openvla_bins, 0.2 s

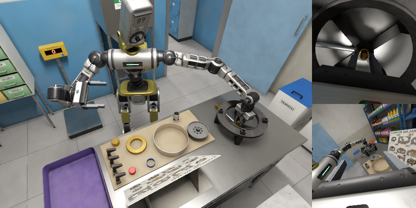R -247 -43 809, 99 0 13, 6 88 -47, 110. L 543 114 1133, 0 70 71, 39 65 -65, 32. Base. Camera 946, -1 -70 -71

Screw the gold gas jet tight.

128 128 128 128 128 128 255 128 128 128 127 73 72 75 128 128 128
